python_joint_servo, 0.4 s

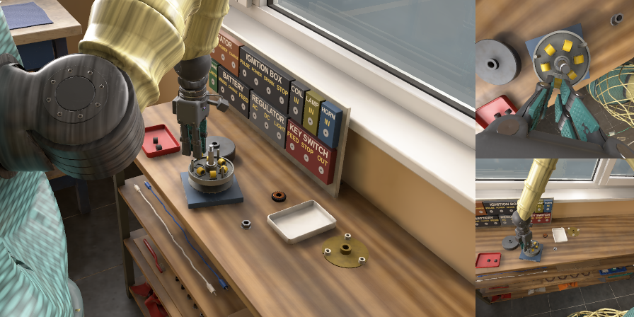R joints 125 23 7 110 -55 -23 -31, 668 -314 119, 0 0 -100, -94 35 0, 14. Torso joints 771. Base. Camera -564 -397 898, 84 -2 -55, -1 -100 2
arm.servo_j([2.178, 0.397, 0.127, 1.920, -0.960, -0.407, -0.548])
arm.gripper.move(0.014)
torso.move(0.771)
base.move(0.000, 0.000, 0.000)

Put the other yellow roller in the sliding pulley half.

arm.servo_j([2.139, 0.381, 0.118, 1.905, -0.968, -0.372, -0.537])
arm.gripper.move(0.012)
